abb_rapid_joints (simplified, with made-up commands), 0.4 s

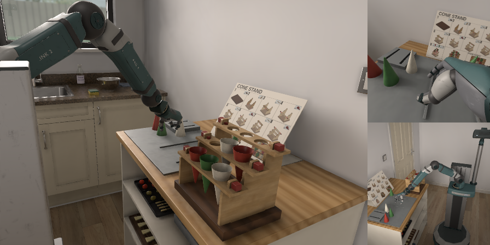R joints 64 51 89 -6 44, 401 -617 89, 50 -7 -87, -13 -99 0, 35, tips 15 12 124, 15 81 125, 7 43 74. Torso joints 722. Base. Camera -593 -130 473, 83 -47 -31, -48 -88 4
MoveAbsJ [63.9,51.2,88.6,-6.2,43.7], v10, fine, tool0;
g_MoveTo 35.1;
Set_thumb [14.8,12.3,124.5];
Set_index [14.8,81.3,125.2];
Set_middle [6.6,43.4,73.8];
Set_torso [721.6];
Set_base [0.0,0.0,0.0];

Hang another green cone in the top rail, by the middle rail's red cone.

MoveAbsJ [59.2,63.0,82.3,-25.2,64.1], v300, fine, tool0;
g_MoveTo 34.9;
Set_thumb [15.1,12.8,124.5];
Set_index [14.8,81.6,125.9];
Set_middle [6.7,43.5,73.4];
Set_base [-0.1,0.0,0.0];
